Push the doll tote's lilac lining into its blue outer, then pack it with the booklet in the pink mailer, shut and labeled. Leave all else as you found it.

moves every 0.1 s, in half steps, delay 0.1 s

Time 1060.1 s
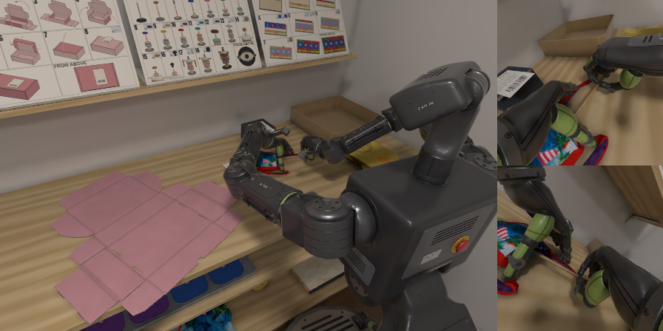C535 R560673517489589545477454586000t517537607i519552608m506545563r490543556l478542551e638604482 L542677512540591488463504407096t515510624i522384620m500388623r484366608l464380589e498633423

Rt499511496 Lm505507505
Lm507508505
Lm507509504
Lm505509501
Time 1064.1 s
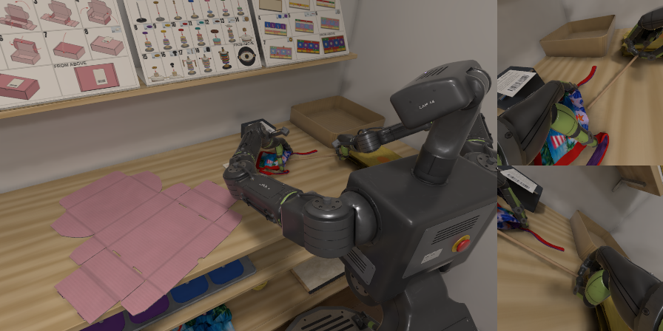C535 R594670514496596529489470595000t517537607i519552608m506545563r490543556l478542551e670601476 L541678512540591489464505407096t517510624i522384620m505388625r484366608l464380589e498633422

Lm506513503
Lm499512501
Lm493506500
Lm490501498
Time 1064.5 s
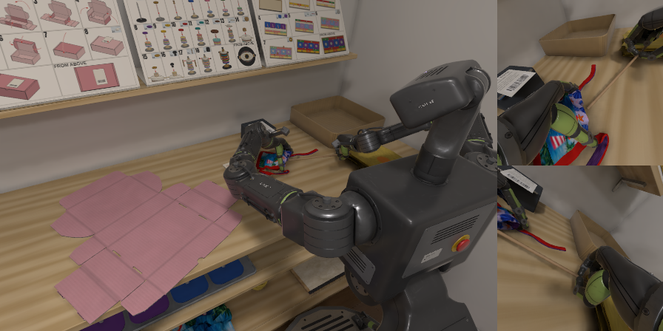C535 R594670514496595529489470595000t517537607i519552608m506545563r490543556l478542551e670601476 L542678512540591488463504407096t516510624i523384620m510393626r484366608l464380589e498633422

Lm490499497
Lm490498497
Lm490498498
Lm491499500
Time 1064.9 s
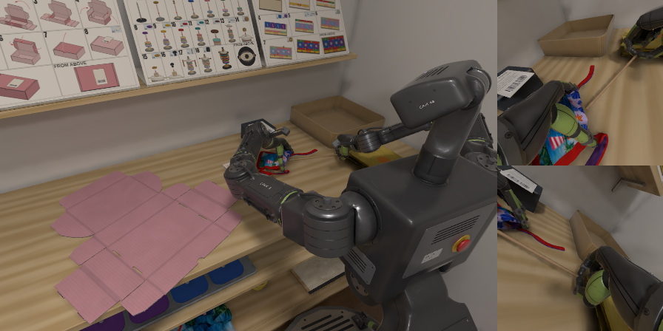C535 R594670514496595529489470595000t517537607i519552608m506545563r490543556l478542551e670601476 L542678512540591487463504407096t516510624i522384620m503390623r484366608l464380589e499633423

Lm494502503
Lm499507505
R500498497500502500500 Lm502507505
R502498493502506499500 Lm505508505
